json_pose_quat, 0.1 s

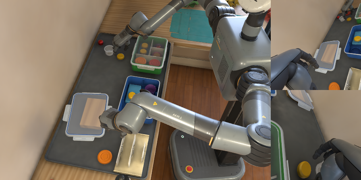R 547 -371 53, 12 -17 -98, 90 44 3, 33, tips 16 12 123, 27 80 125, 6 44 75, -13 40 67. L 581 269 264, 0 0 -100, -64 77 0, 37, tips 17 -10 123, 27 -82 125, 6 -44 74, -13 -40 67. Camera 549 785 1126, -5 -63 -78, -100 7 0
{"right": {"position": [0.547, -0.371, 0.053], "rotation": [0.098, 0.526, 0.844, -0.042], "gripper": 0.033, "thumb": [0.016, 0.012, 0.123], "index": [0.027, 0.080, 0.125], "middle": [0.006, 0.044, 0.075], "ring": [-0.013, 0.040, 0.067]}, "left": {"position": [0.581, 0.269, 0.264], "rotation": [0.001, -0.340, 0.941, 0.002], "gripper": 0.037, "thumb": [0.017, -0.010, 0.123], "index": [0.027, -0.082, 0.125], "middle": [0.006, -0.044, 0.074], "ring": [-0.013, -0.040, 0.067]}}

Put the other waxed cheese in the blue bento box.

{"right": {"position": [0.547, -0.370, 0.045], "gripper": 0.032, "thumb": [0.017, 0.013, 0.123], "index": [0.027, 0.079, 0.125], "ring": [-0.013, 0.040, 0.066]}, "left": {"rotation": [0.001, -0.340, 0.940, 0.002], "thumb": [0.017, -0.009, 0.123], "ring": [-0.013, -0.040, 0.066]}}
